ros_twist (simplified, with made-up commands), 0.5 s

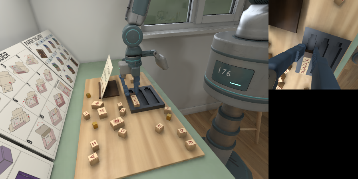R 482 -232 40, 0 0 -100, -95 32 0, 25. Base. Camera 768 242 381, -44 -74 -51, -84 53 -4

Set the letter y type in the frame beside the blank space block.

twist: {linear: {x: -0.003, y: 0.002, z: 0.020}, angular: {x: 0.00, y: 0.00, z: 0.00}}
gripper: {position: 0.029}
cmd_vel: {linear: {x: 0.000, y: 0.000}, angular: {z: 0.000}}
